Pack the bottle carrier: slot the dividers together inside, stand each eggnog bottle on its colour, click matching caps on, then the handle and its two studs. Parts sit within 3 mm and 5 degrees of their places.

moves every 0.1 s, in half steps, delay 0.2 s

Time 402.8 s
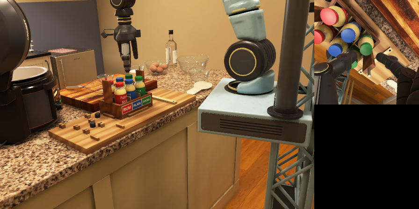C520 R465565556500600502497498600041t500467676i530623659m500531678r470624657e547429507

R502500502
R504500503
hold
hold
hold
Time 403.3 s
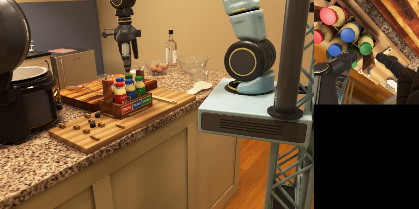C520 R466565556500600502498498600041t500467676i530623659m500531678r470624657e547429506

R498516500
R498534500
R498544500
R500540500
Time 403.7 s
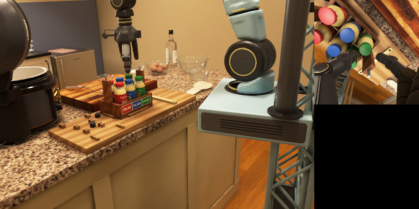C520 R466567556500600502498498600041t500467676i530623659m500531678r470624657e546429507

R502528498
R500516500
hold
R500502500
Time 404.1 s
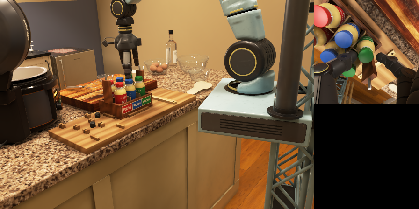C520 R465574556500600502498498600041t500467676i530623659m500531678r470624657e542431510

Rt500502500i500502498m500498500
Rt500505500m500495500
hold
Rt500505500m500495500
Rt500502499m500497499
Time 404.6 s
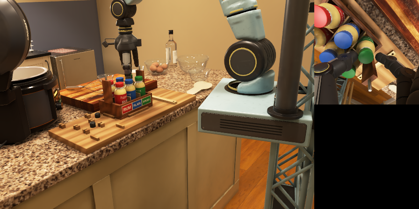C520 R465574556500600502498498600036t500470676i530622659m500528678r470624657e542431510

Rt500509497i500500499m500486496r500498502
Rt500517494i500497503m500474490r500494505
Rt500521491i500493505m500469486r500491508
Rt500520492i500493505m500472487r500492507
Rt500521493i500492506m500472488r500492506
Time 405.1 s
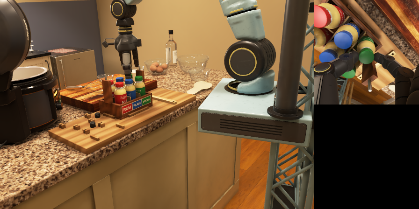C520 R465575556500600502498498600028t500473675i530619662m500524677r470622659e542431510

Rt500519494i500492505m500472489r500492506
R500494500i500492505
R500492500m500473489r500498501
R502492500t500517494i500493504m500475490
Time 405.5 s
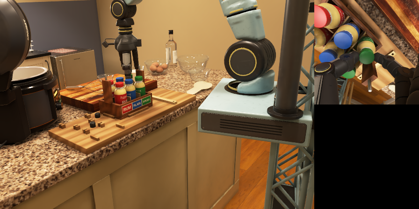C520 R465575556500600502498498600027t500474675i530610668m500524677r470610669e542431510

R502494500t500516495i500493504m500476491
R502496500t500515495m500478492r500497502
Rt500514495i500496502m500479492r500495503
R502500498m500480493
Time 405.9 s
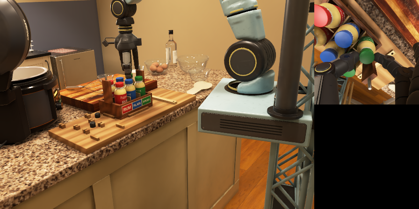C520 R466574556500600502498498600027t500474675i530602673m500524677r470608670e542431510

R504502499t500513496r500498501
R502506500i500498501m500481493r500498501
R502508500t500510497i500499500m500485495
Rt500503499m500495499r500499500
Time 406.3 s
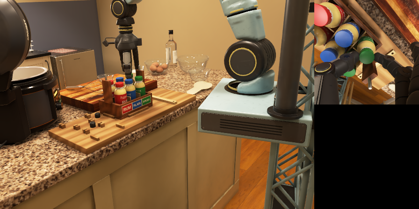C520 R466574556500600502498498600027t500474675i530598675m500524678r470603673e542431509

R500500500t500499500i500501500m500501500r500501500
hold
Rt500499500i500501500
Rt500499500m500501500r500499500
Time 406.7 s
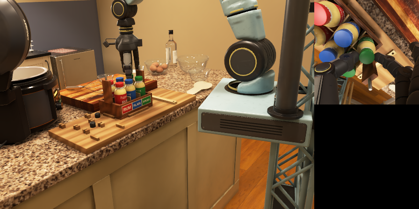C520 R466574556500600502498498600030t500473676i530597675m500525678r470602673e542431510

Rt500497500m500502500
Rt500495500m500504500
hold
Rt500498500i500505497r500505497
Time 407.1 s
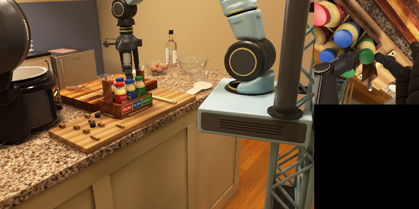C520 R466575556500600502498498600033t500471676i530598675m500527678r470602674e542431510

Ri500514492r500513492
Ri500519487m500501500r500514490
Ri500518487r500511492
hold
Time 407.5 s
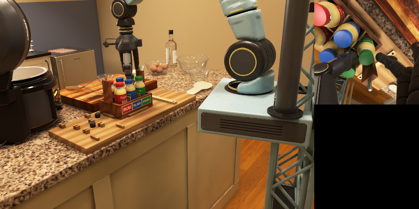C520 R466575556500600502498498600040t500467676i530604673m500530678r470608670e542431510

Ri500509493r500507495
R500496500i500508494
R502480500i500507493r500505495
R504462501i500504497r500506495
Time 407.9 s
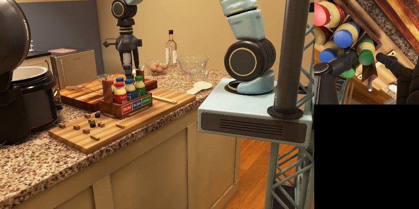C520 R466575556500600502498498600040t500467676i530618663m500531678r470617663e542431510

R504450501i500503497
R504452501
R502470500
hold
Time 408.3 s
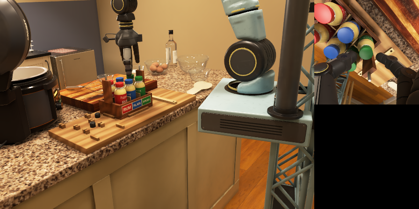C520 R467568556500600502498498600040t500467676i530623658m500531678r470625657e546430507

hold
hold
R500518500
R500534502
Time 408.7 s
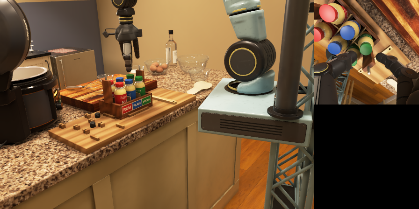C520 R467564556500600502498498600040t500467676i530625656m500531678r470625657e548429506

R500544502
R500540502
R502530498
R500518500
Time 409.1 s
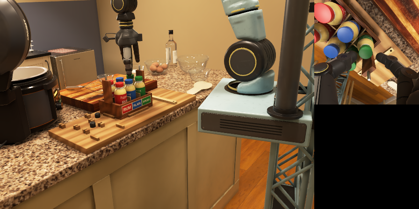C520 R467570557500600502498498600040t500467676i530625656m500531678r470625657e545430508

R500508500
hold
hold
Rt500501500m500498500
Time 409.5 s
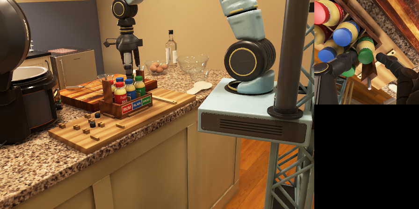C520 R467575556500600502498498600040t500467676i530625656m500531678r470625657e542431510

Rt500505500m500495500
hold
Rt500505500m500495500
Rt500501499i500499501m500497499
Rt500508497i500495504m500487495r500497502
